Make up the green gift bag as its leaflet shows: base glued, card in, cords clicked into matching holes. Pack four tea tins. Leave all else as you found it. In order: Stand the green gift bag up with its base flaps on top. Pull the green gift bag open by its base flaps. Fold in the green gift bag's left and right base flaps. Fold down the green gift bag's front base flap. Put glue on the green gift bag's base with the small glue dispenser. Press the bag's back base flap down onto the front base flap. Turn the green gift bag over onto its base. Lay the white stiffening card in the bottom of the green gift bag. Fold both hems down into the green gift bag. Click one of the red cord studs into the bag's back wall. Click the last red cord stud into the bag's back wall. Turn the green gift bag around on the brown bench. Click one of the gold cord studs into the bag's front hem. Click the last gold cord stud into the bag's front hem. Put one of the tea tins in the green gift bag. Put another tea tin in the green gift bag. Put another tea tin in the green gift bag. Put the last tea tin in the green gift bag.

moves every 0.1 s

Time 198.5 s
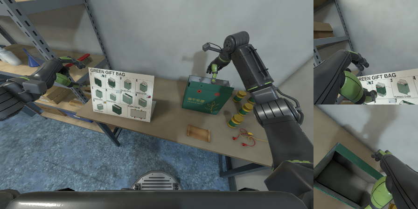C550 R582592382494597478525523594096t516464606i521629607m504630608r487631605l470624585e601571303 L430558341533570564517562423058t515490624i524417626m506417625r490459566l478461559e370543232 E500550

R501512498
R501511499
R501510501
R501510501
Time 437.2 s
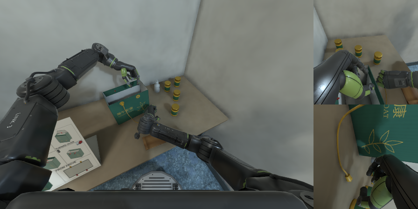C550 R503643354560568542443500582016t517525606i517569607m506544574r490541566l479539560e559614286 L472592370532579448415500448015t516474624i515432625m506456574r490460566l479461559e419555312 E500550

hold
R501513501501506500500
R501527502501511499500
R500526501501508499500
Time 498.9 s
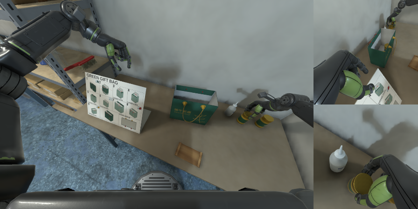C550 R650636350480598490540517590049t515513625i524576626m507578626r490540566l479539560e633565261 L466561362524590463415500447015t515474625i515432626m506456574r490460566l479461559e404538303 E500550

Rt500506500i500497500m500496499
Rt501517498i499493499m499490498r500500498l500500498
Rt502529494i498488497m499486496r500500497
Rt502530493i498486497m499486496l501500497
Rt502531492i498484496m500484495r500500497
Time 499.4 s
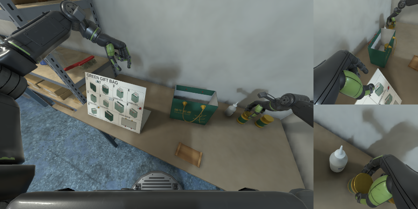C550 R650636350480598490540517590045t515516624i524575625m506576625r490540563l479539558e633565261 L466561362524590463415500447015t515474625i515432626m506456574r490460566l479461559e404538303 E500550

Rt502530493r500500497l501501498
Rl501500498
Rr500500497l500500498
hold
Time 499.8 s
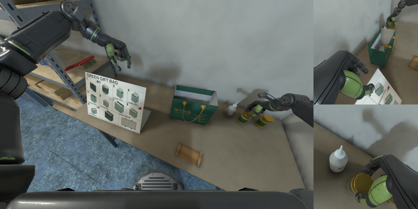C550 R650636350480598490540517590044t515516625i524574625m506575625r490540560l479540555e633565261 L466561362524590463415500447015t515474625i515432626m506456574r490460566l479461559e404538303 E500550

R499491498r500501497l500500498
R499478499
R499466499l500501498
R499462499500501500500
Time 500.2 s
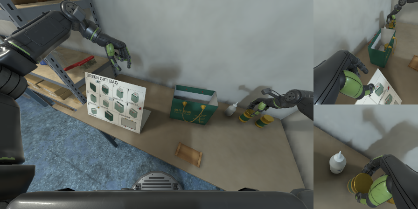C550 R650628350480598490540517590044t515516625i524574625m506575625r491541558l479540553e634562259 L466561362524590463415500447015t515474625i515432626m506456574r490460566l479461559e404538303 E500550

R499458499500504500500r499501499
R499452499500507500500
R499448499500509500500l500501499
R499446499500510500500r500501499
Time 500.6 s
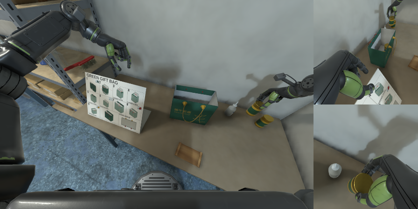C550 R650608350480598492549517586044t515516625i524574625m506575625r490542557l478541552e635557257 L466561362524590463415500447015t515474625i515432626m506456574r490460566l479461559e404538303 E500550

R498447499500510500500
R498447500500510500500e499491508
R494448501499511500500e497491513
R487449501499512500500e496492516
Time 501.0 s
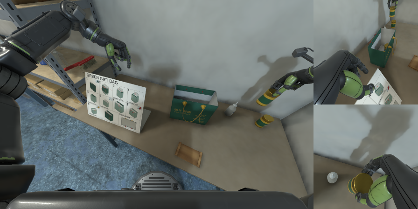C550 R649585350478598496562517576044t515516625i524574625m506575625r490542556l478542551e635553259 L466561362524590463415500447015t515474625i515432626m506456574r490460566l479461559e404538303 E500550

R477454503500513500500e495493519
R466462505500514500500e492494521
R457472507500515499500e492496523
R451483508499515499500e489496526
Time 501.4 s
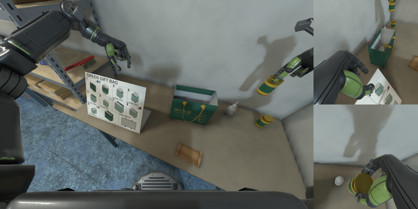C550 R636568352478598501577517561044t515516625i524574625m506575625r490542556l478542551e632550267 L466561362524590463415500447015t515474625i515432626m506456574r490460566l479461559e404538303 E500550

R449492509499514500500
R449497509500513500500
R449499508500512500500
R447499508499512500500e481495531
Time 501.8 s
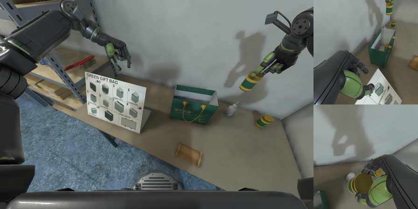C550 R614566357478598505588517544044t515516625i524574625m506575625r490542556l478542551e627550279 L467561362524590463415500447015t515474625i515432626m506456574r490460566l479461559e404538303 E500550

R448499508499512500500e480486529
R448498508500512500500e479480527
R448498508500513500500e475478528
R448497509500513500500e472476527
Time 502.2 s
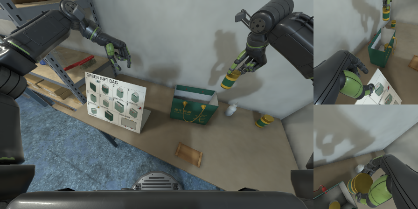C550 R591566361480598509595517527044t515516625i524574625m506575625r490542556l478542551e618542291 L467561362524590463415500447015t515474625i515432626m506456574r490460566l479461559e404538303 E500550

R449499508500513500500e468476527
R450499508500513500500e464475526
R451502508500514500500e460475524
R452505508500515500500e457475521
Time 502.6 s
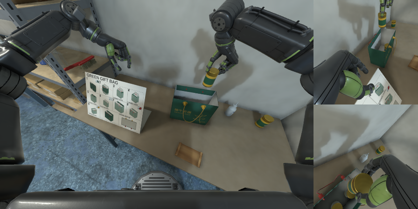C550 R569567365482598512598517506044t515516625i524574625m506575625r490542556l478542551e602531302 L467561362524590463415500447015t515474625i515432626m506456574r490460566l479461559e404538303 E500550

R461515505501514500500e463484517
R474530503501511500500e474492511
R488531501500507501500e484497507
R497514499500503501500e493499503
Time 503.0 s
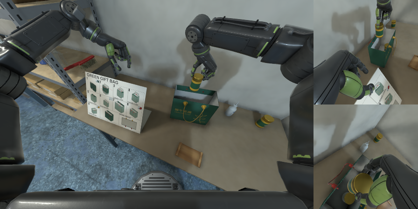C550 R557578368485598515598517490044t515516625i524574625m506575625r490542556l478542551e591526307 L467561362524590463415500447015t515474625i515432626m506456574r490460566l479461559e405538303 E500550

R501501498
hold
hold
hold
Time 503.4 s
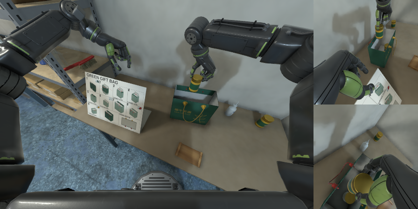C550 R556579368484598516598518489044t515516625i524574625m506575625r490542556l478542551e590526307 L467561362524590463415500447015t515474625i515432626m506456574r490460566l479461559e404538303 E500550

Rt501530493m500485496r500501500
hold
R501499499
R502500498
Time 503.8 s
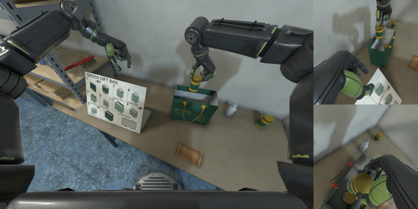C550 R557579368484598516598518489044t514516625i524574625m506576626r490543556l478542551e591526307 L467561362524590463415500447015t515474625i515432626m506456574r490460566l479461559e404538303 E500550

hold
hold
hold
R499520502
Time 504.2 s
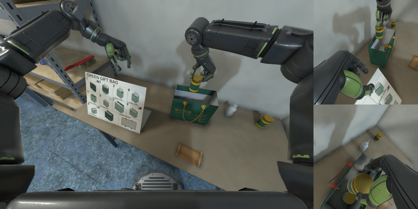C550 R557580368484597516598518489044t514516625i524574625m506576626r490543556l478542551e591526307 L467561362524590463415500447015t515474625i515432626m506456574r490460566l479461559e404538303 E500550

R497541505500499500500
R498551505
R500552504e495524508
R501553502e495525507
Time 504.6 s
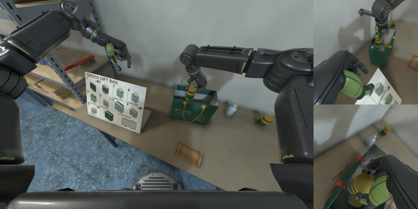C550 R556603370484598515598517490044t514516625i524574625m506576626r490543556l478542551e589536310 L467561362524590463415500447015t515474625i515432626m506456574r490460566l479461559e404538303 E500550

R500551501501500500500e494528507
R493549501e486528509
R486547502e480526509
R485541501
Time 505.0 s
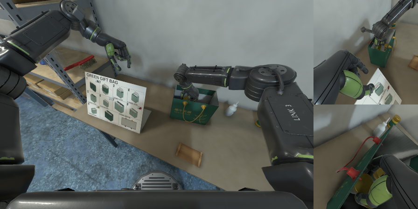C550 R552626372484598515598517490044t514516625i524574625m506576626r490543556l478542551e584548314 L467561362524590463415500447015t515474625i515432626m506456574r490460566l479461559e404538303 E500550

R489532500t503530492m500484495
R495519499
hold
hold
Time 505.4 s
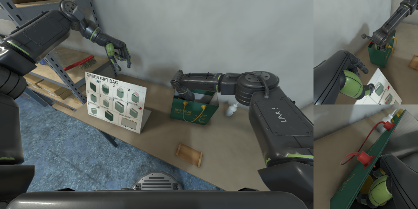C550 R550633372484598515598517490044t514516624i524575625m507576626r490543556l478542551e580554315 L467561362524590463415500447015t515474625i515432626m506456574r490460566l479461559e404538303 E500550

hold
hold
hold
R500500499
R500502499
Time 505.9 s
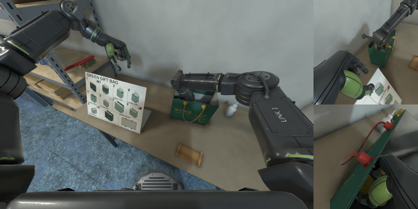C550 R550633372484598515598517490044t514516624i524575625m507576626r490543556l478542551e580554315 L467561362524590463415500447015t515474625i515432626m506456574r490460566l479461559e404538303 E500550

R501504499
R501504499
R501499499
R501498498
